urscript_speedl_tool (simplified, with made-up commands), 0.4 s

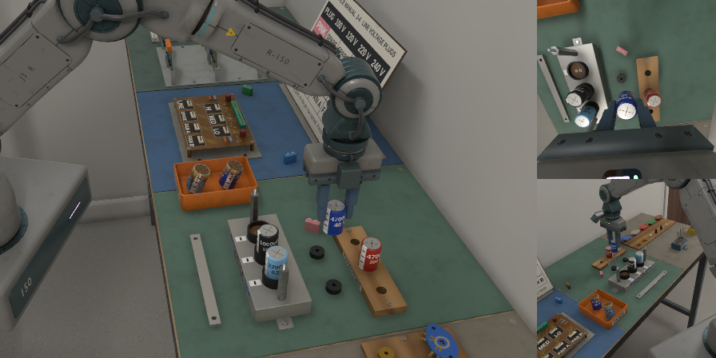R 135 617 764, 0 100 0, 98 0 19, 34. Base. Camera 1592, 3 59 81, 100 -4 0

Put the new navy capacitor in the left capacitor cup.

speedl(in_tool([0.119, -0.168, 0.024, 0.00, -0.01, 0.80]), a=5)
rq_move(210)
set_base([0.000, 0.000, 0.000])
